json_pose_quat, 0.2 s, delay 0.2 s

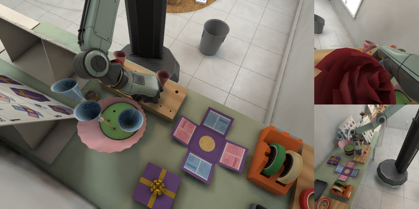R 618 110 794, -2 7 -100, -23 97 8, 3, tips 23 40 128, 24 73 130, 8 52 89, -13 48 80. Camera 944 165 1369, -46 -2 -89, -11 99 4
{"arm": {"position": [0.618, 0.110, 0.794], "rotation": [0.004, 0.118, -0.992, -0.037], "gripper": 0.003, "thumb": [0.023, 0.040, 0.128], "index": [0.024, 0.073, 0.130], "middle": [0.008, 0.052, 0.089], "ring": [-0.013, 0.048, 0.080]}}

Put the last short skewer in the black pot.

{"arm": {"position": [0.618, 0.111, 0.792], "rotation": [0.005, 0.118, -0.992, -0.038], "gripper": 0.000, "thumb": [0.022, 0.043, 0.129], "index": [0.025, 0.066, 0.131], "middle": [0.007, 0.053, 0.089]}}
